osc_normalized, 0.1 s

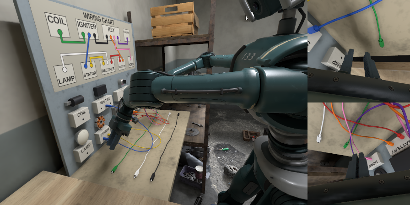R 581 -346 135, 45 -31 -84, 65 76 7, 3. L 616 117 86, 35 41 -84, -84 53 -10, 25. Base. Camera 201 580 471, 37 -87 -32, -93 -37 -6

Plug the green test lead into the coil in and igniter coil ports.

[-0.026, -0.135, -0.069, -0.019, -0.007, -0.076, 0.88, -0.030, 0.025, 0.000, 0.012, 0.012, 0.103, 0.55, 0.000, 0.000, 0.000]
